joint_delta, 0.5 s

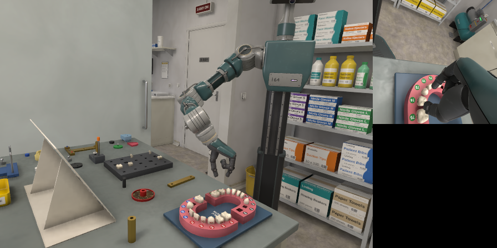R joints 36 40 -45 83 88 -88 -92, 466 -159 114, 1 0 -100, -46 89 -1, 14, tips 16 26 125, 15 68 126, 6 43 73, -10 41 64, -22 40 58. Torso joints 906. Base. Camera 1257 -6 459, -92 -34 -21, -36 93 4

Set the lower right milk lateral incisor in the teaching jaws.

R350672625561571683657500t500499500i500500500m500500501r500499502l501500501 B500500500
